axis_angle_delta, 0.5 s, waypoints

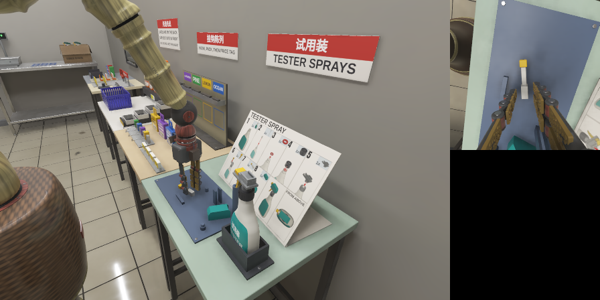R 559 -22 37, 0 0 -100, 96 27 0, 34. Camera 297 -689 548, 47 76 -46, 85 -53 0

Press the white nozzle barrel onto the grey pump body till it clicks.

position: 0.0 0.0 -0.8; gripper: 0.0
